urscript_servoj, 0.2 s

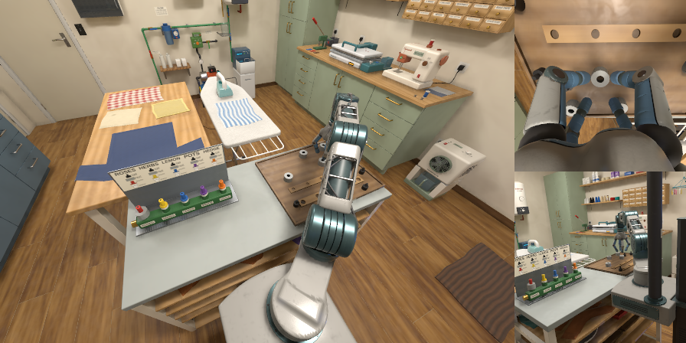R joints 53 -11 53 49 -4 78 -84, 555 -470 90, 1 1 -100, 70 72 1, 54, tips 0 -36 157, 36 0 157, 0 37 158, -36 0 158. Torso joints 590. Base. Head -23 46. Camera 14 131 704, 64 -27 -72, -39 -92 0
servoj([0.9206, -0.1963, 0.9193, 0.8497, -0.0646, 1.3672, -1.4619])
rq_move(169)
set_thumb([0.000, -0.036, 0.157])
set_index([0.036, 0.000, 0.157])
set_middle([0.000, 0.037, 0.158])
set_ring([-0.036, 0.000, 0.158])
set_torso([0.590])
set_base([0.000, 0.000, 0.0000])
set_head([-0.4005, 0.7991])

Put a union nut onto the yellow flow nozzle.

servoj([0.9240, -0.2137, 0.9429, 0.8770, -0.0093, 1.3224, -1.5023])
set_ring([-0.037, 0.000, 0.158])
set_base([0.000, 0.000, -0.0002])
